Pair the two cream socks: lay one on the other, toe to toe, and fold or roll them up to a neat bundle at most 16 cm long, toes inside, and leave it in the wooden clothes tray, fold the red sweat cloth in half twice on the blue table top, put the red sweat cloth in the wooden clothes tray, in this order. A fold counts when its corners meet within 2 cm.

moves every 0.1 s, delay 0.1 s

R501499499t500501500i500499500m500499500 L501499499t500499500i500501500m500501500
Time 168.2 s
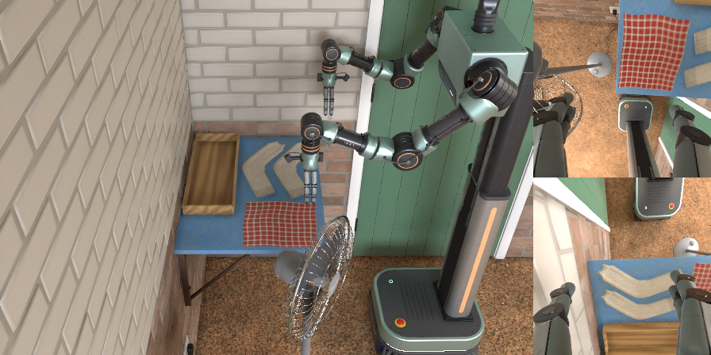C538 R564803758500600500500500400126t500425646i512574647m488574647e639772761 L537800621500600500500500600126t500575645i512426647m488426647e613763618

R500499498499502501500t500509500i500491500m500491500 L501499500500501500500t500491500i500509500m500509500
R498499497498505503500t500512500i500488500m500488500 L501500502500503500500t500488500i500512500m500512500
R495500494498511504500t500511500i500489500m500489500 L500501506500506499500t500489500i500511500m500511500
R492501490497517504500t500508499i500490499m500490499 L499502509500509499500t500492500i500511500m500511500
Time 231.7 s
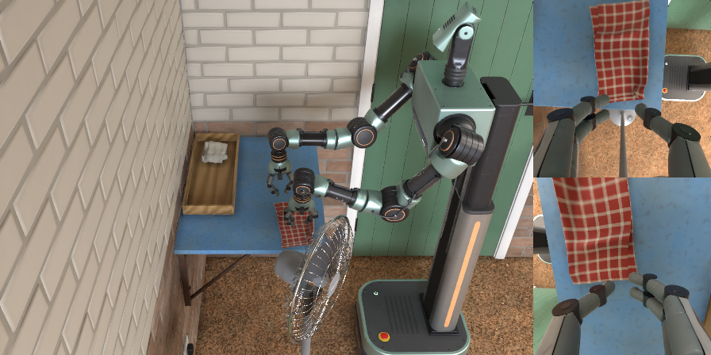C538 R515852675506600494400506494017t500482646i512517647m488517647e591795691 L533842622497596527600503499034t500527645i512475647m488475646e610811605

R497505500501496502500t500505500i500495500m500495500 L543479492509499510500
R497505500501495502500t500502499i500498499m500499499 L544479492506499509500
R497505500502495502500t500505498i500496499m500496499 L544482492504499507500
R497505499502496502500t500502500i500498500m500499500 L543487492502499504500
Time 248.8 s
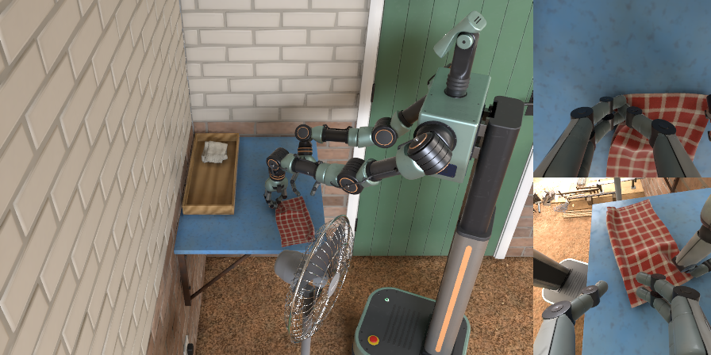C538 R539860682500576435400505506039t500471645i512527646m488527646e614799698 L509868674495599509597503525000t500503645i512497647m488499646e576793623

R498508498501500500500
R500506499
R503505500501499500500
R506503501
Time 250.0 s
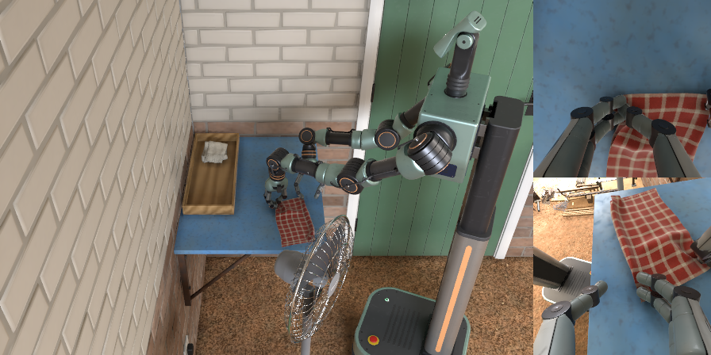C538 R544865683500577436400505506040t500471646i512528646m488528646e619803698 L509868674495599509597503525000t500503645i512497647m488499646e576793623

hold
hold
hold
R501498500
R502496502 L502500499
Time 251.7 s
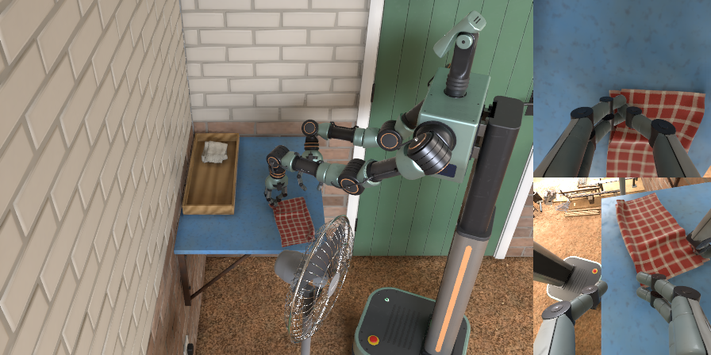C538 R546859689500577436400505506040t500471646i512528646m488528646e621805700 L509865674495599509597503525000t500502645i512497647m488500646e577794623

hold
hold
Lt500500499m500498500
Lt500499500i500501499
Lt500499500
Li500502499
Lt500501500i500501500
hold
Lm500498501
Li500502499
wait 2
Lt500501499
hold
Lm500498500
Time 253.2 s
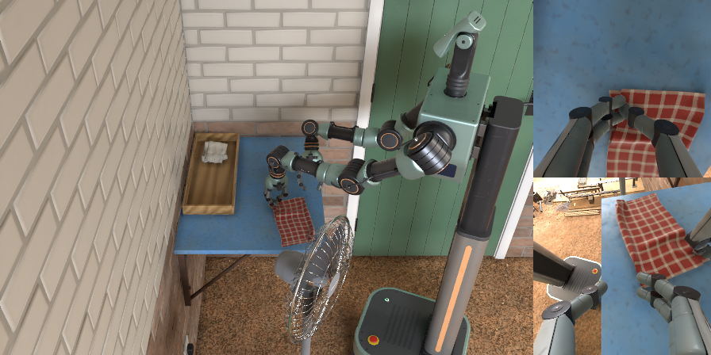C538 R546859689500577436400505506040t500471646i512528646m488528646e621805700 L509865674495599509597503525000t500505644i512497646m488498646e577794623

Rt500503500i500498500m500498500 Lt500500499i500502499
R502497501t500511500i500490500m500490500 L502496497500500499500t500503500i500498500m500494501
R502495503t500512500i500489500m500489500 L504492495501500498500t500513501i500489501m500485502
R501490506500501501500t500510500i500489500m500489500 L507485491502500496500t500520502i500482501m500482502
R501485509t500504499i500498500m500498500 L510480488502501494500i500482500m500482500
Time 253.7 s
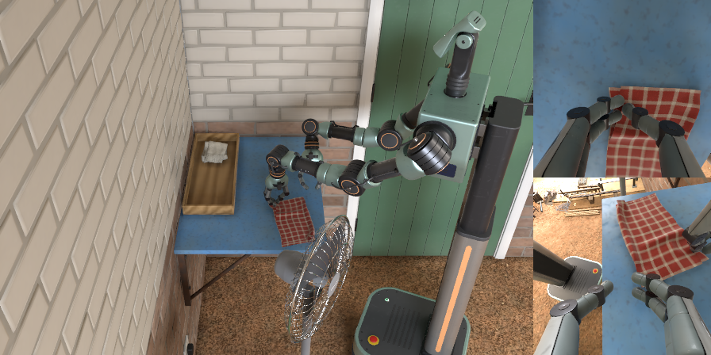C538 R546858690500577436400505506021t500481646i512519646m488519646e622805700 L510863673497599510597500525004t500512644i512492646m488490647e577795623

R504483511501500502500t500502500i500499500m500499500 L514475484503501492500i500488500m500489500
R507482512502498503500t500502500i500499500m500499500 L519474481504500491500
R515484511504497505500t500505499i500496499m500495499 L527476478507500492500
R523488508507495508500t500501500i500499500m500499500 L535481477510500492500
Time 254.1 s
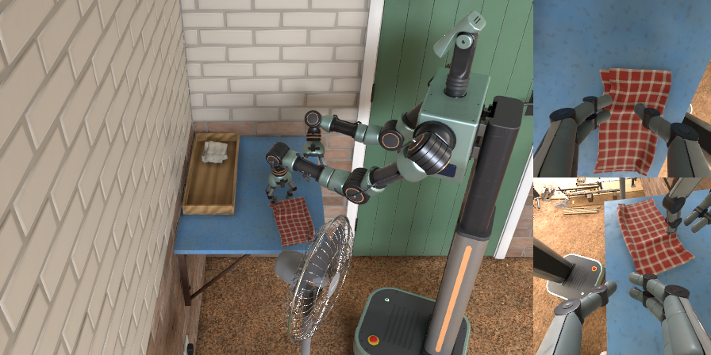C538 R548851695497578437400501505015t500485645i512517646m488517646e624806702 L517853666508599515596488525031t500525646i512478647m488476647e581800618

R531493504510492511500t500503499i500497499m500498499 L544488475513500493500t500499500
R538495502512490514500t500498501i500499501m500499501 L550492473515500494500
R540497501514490514500 L553496474515500494500m500501500
R541498501515489513500 L554497474514500494500t500499500
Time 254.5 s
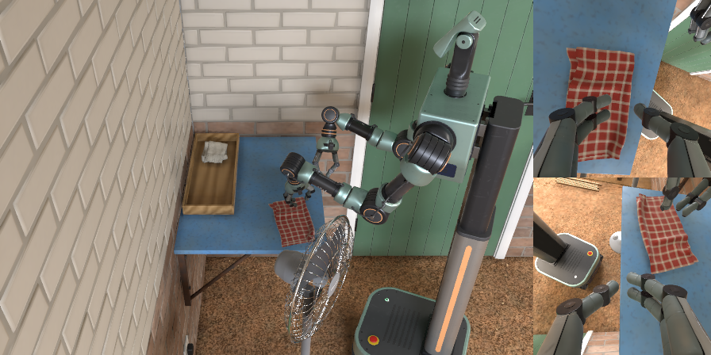C538 R562848697489586450402483493011t500486645i512514646m488514646e637814697 L536848656516593534595476521031t500525646i512477647m488476647e595812607

R541498503515488512500t500499500 L554496476513500496500
R541498505515488510500 L554495477511499499500
R543498507515487507500 L555495477508499501500
R542498509515486504500 L554494477505499503500
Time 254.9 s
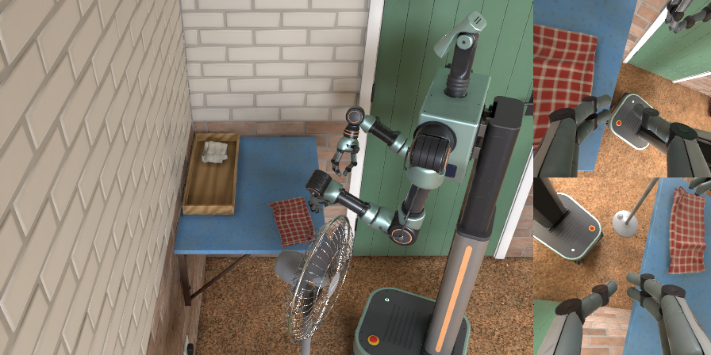C538 R579848699481593467409471471012t500485645i512514647m488514647e656819687 L559846646518585550594470517030t500524646i512477647m488477647e615820590

R543498511516485502500 L555493477504498505500
R543498512516485501500 L555493477503498505500
R538498511513487500500 L548493479502499505500
R533499510511488498500 L541494481502499505500
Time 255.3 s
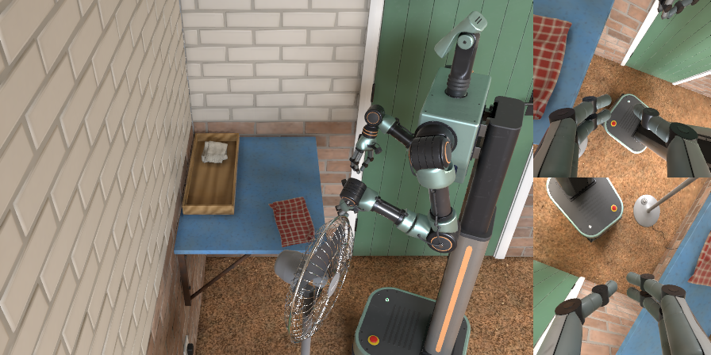C538 R597847704483597485419477446012t500485645i512514647m488514647e671819680 L581843636511583555595476518030t500524646i512477647m488477647e643817578

R524499508509491498500 L529496486502499503500
R515499504506495498500 L518498490501499501500
R507500502503497498500 L509499495
L503499498500500500500
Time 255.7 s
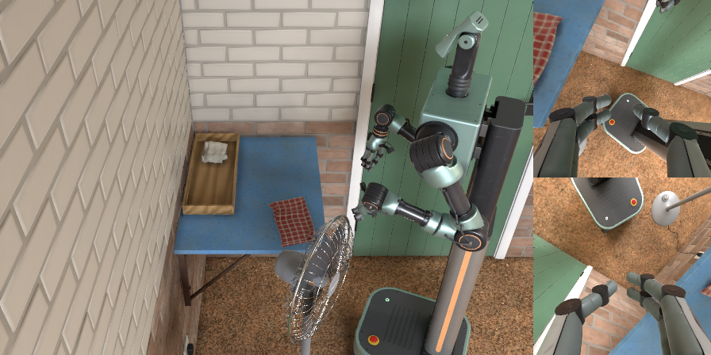C538 R606847707486599494425485436012t500485645i512514647m488514647e679818677 L592842631506582556596480519030t500524646i512477647m488477647e661808571

hold
hold
hold
hold
L500500500
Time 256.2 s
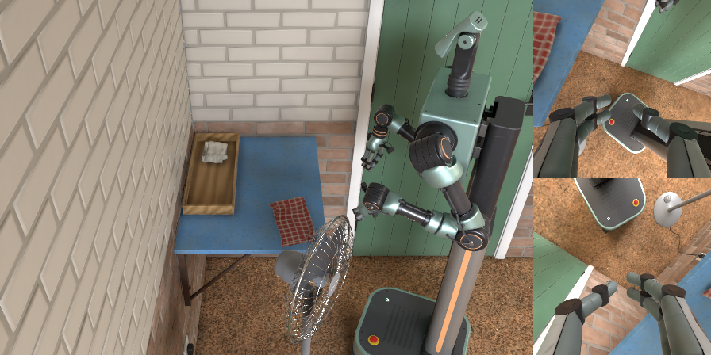C538 R606847708487599494425486435012t500485645i512514647m488514647e679818677 L593842631506582556596480519030t500524646i512477647m488477647e662807571

hold
L500500500
R500500499
hold
hold
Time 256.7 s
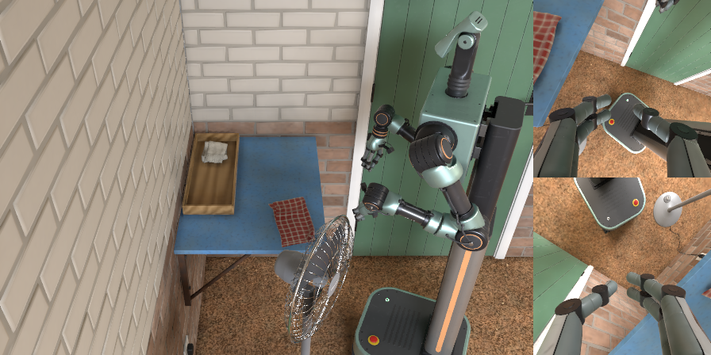C538 R606847707487599494425486435012t500485645i512514647m488514647e679818676 L592842631506582556596480519030t500524646i512477647m488477647e662807571

R500499500 B500500501
B501498507
B503496517
B505494528
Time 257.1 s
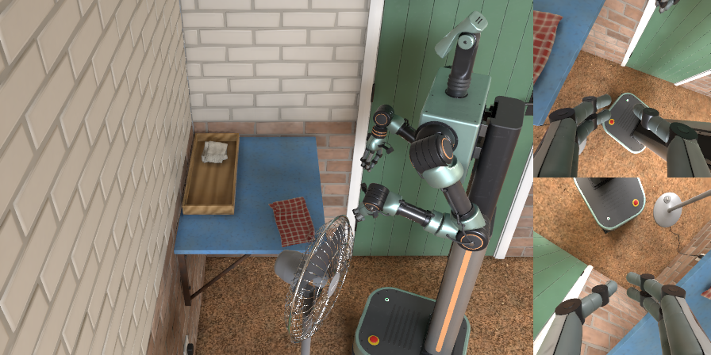C538 R605847707487599494426486434012t500485645i512514647m488514647e679818676 L592842630506582556596480520030t500524646i512477647m488477647e663807571

B507492538
B508490547
B509489554
B511488563
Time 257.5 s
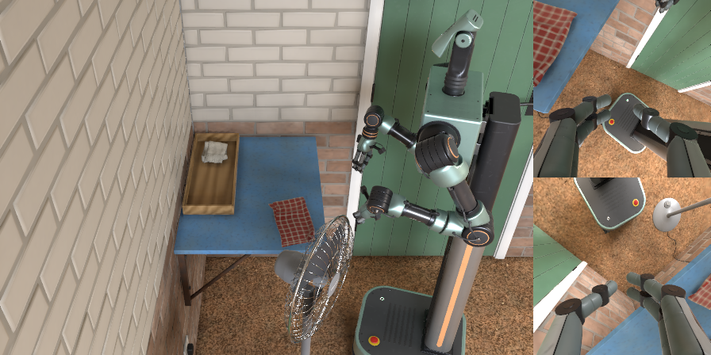C538 R595847704488599493435486425012t500485645i512514647m488514647e672818682 L591842627499582557593480532030t500524646i512477647m488477647e667807576

B512486568
B513485574
B514485577
B515484581
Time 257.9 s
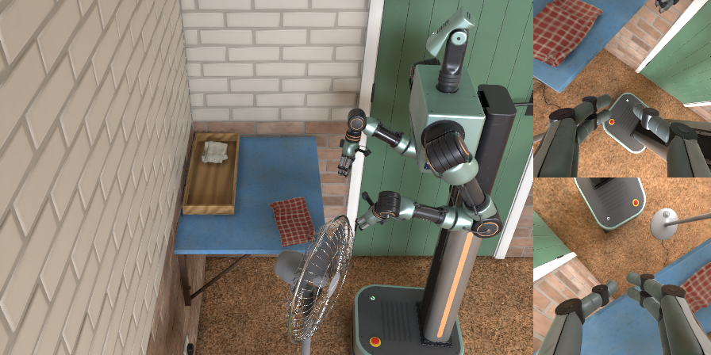C538 R578847697490599490452486414012t500485645i512514647m488514647e659818691 L591842620487582555584480550030t500524646i512477647m488477647e675807586

B515483582
B515483583
B514484581
B513485577
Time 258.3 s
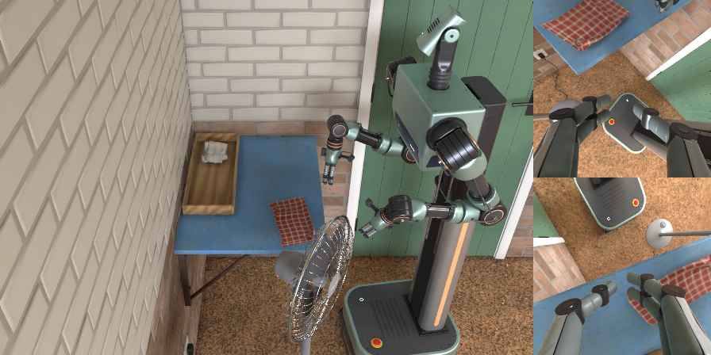C538 R561847684492599488474486404012t500485645i512514647m488514647e641818698 L592842613474582550569480569030t500524646i512477647m488477647e682807599

B513486573
B512486568
B511487562
B510489556
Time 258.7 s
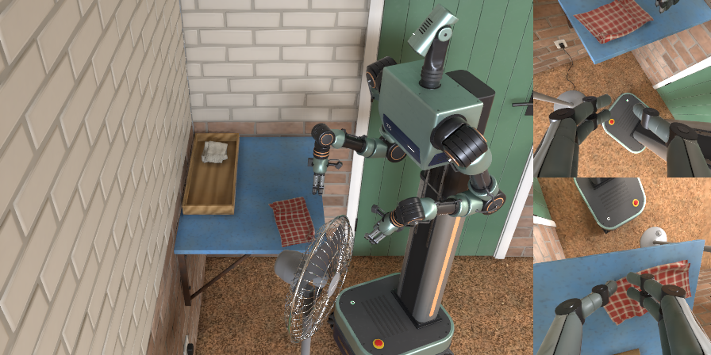C538 R549847669495599487495486401012t500485645i512514647m488514647e624818700 L594842606464582544553480582030t500524646i512477647m488477647e685807613

B508491546
B506492538
B504494526
B503497517
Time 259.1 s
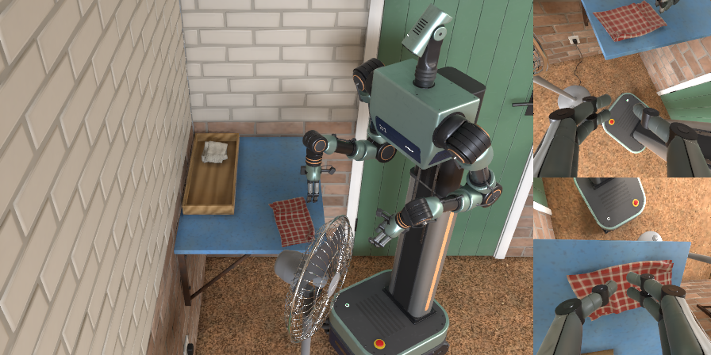C538 R543847659497599486508486401012t500485645i512514647m488514647e612818699 L596842602459582539542480588030t500524646i512477647m488477647e686807622

B501499507
hold
hold
hold
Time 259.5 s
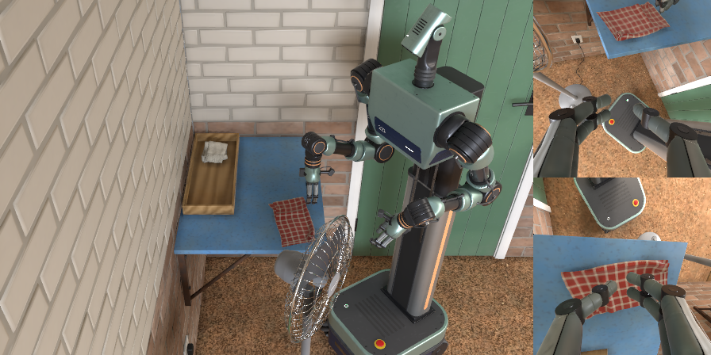C538 R542847657497599486510486401012t500485645i512514647m488514647e610818699 L597842602458582538540480589030t500524646i512477647m488477647e686807624

hold
hold
R500504499501500499500
R500509499502500498500
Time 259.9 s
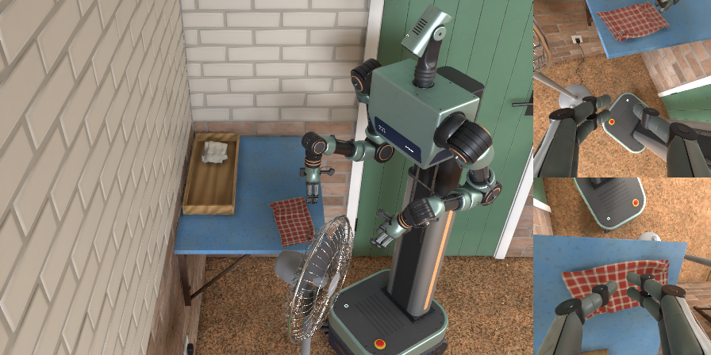C538 R542847658497599486510486401012t500485645i512514647m488514647e610818699 L597842602458582538540480589030t500524646i512477647m488477647e686807624

R499516497504499496500
R498521497506499494500
R498518497505500495500
R499513498503500497500
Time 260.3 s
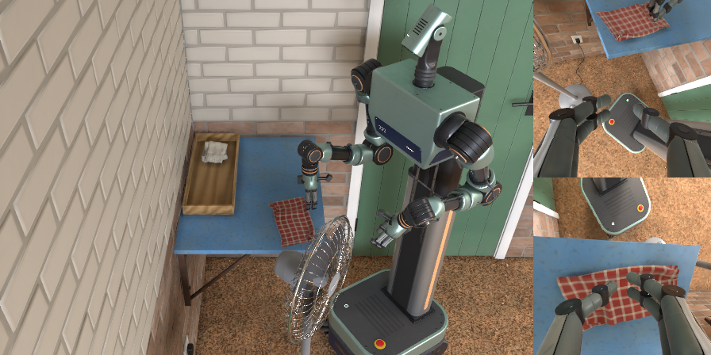C538 R542855657504600493510492401012t500485645i512514647m488514647e608819696 L597842602458582538540480589030t500524646i512477647m488477647e686807624

R500506500
hold
hold
hold
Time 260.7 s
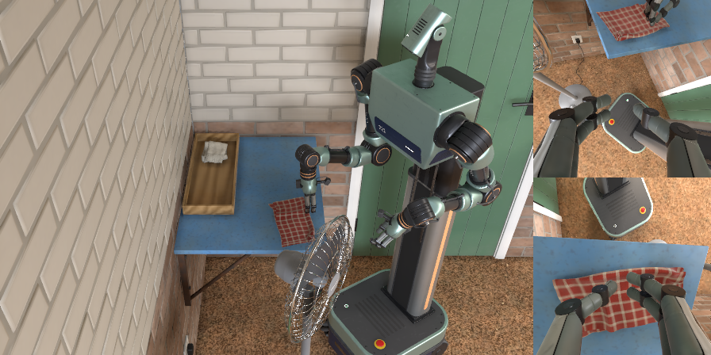C538 R541857656506600494510494401012t500485645i512514647m488514647e606819694 L597842602458582538540480589030t500524646i512477647m488477647e686807624

hold
R501501500497500500500
R501502500495499499500
R501503500494499496500
R501504500494498493500
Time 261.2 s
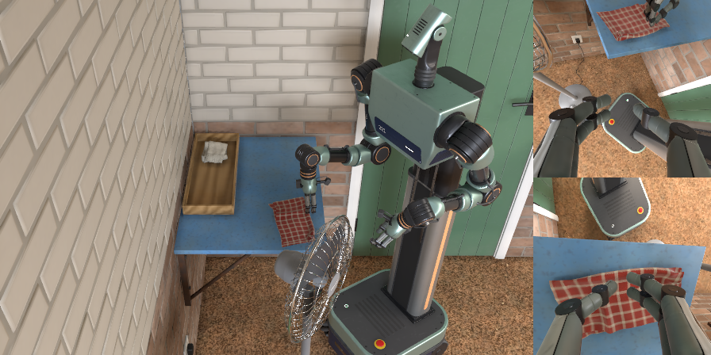C538 R542858656506599491510490401012t500485645i512514647m488514647e606819698 L597842602458582538540479589030t500524646i512477647m488477647e686807624

R501505500495498490500
R501505500496498488500
R500507500497498489500
R500509500498498492500
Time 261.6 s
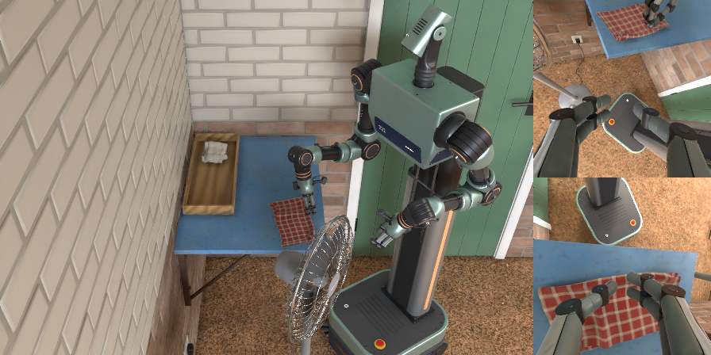C538 R542860656520597484511482402012t500485645i512514647m488514647e596820706 L597842602458582538540480589030t500524646i512477647m488477647e686807624

R501510500500499495500
R501509499501499497500
R501508499502499498500
R501506500502500499500
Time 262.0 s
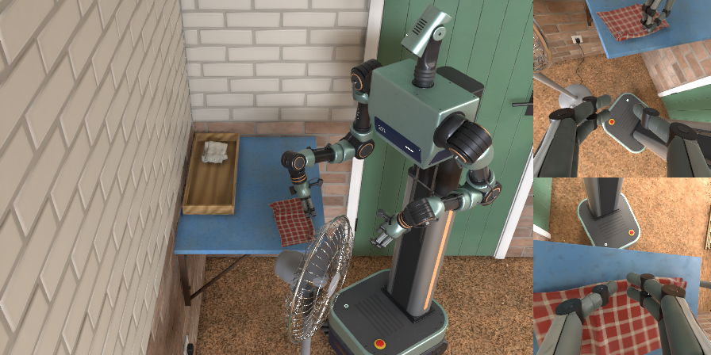C538 R542864656529594484511480403012t500485645i512514647m488514647e592820707 L596842602458582538540480589030t500524646i512477647m488477647e686807624

R500504500502500500500
R500503500503499500500
hold
hold
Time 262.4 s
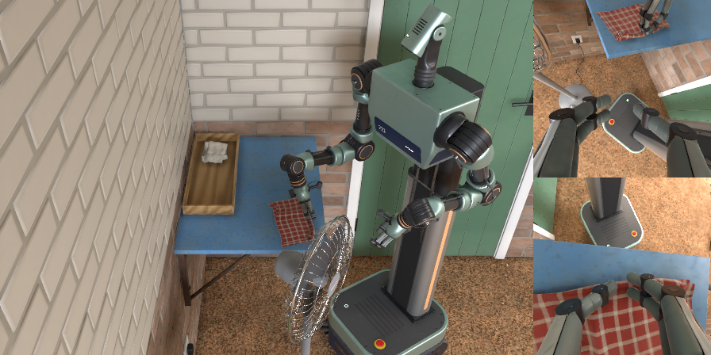C538 R542867656530595488512483402012t500485645i512514647m488514647e592820704 L597842602458582538540480589030t500524646i512477647m488477647e686807624

hold
R501499500502501503500
R502500500505500507500
R503501500506500509500
